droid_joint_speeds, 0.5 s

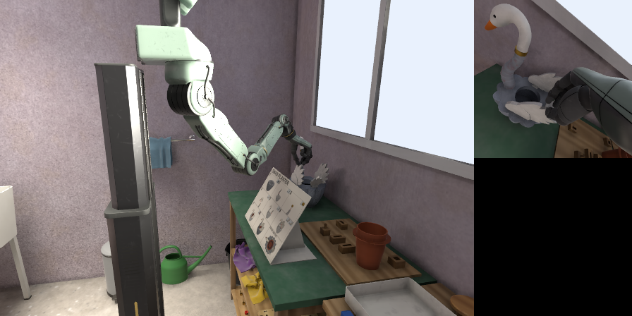R joints -41 42 80 -24 -89 38, 677 424 275, 5 6 -100, 100 -4 5, 8, tips 20 43 148, 31 69 150, 8 70 149, -14 52 68. Torso joints 732. Base. Camera 35 -866 637, 21 95 -24, 98 -22 0

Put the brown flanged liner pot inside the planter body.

[0.21, -0.36, 0.74, 0.06, 0.13, -0.55, 0.69, 0.000, -0.026, 0.001, -0.001, 0.028, 0.000, 0.000, 0.028, 0.001, 0.001, -0.004, 0.020, 0.000, 0.000, 0.000, 0.000]
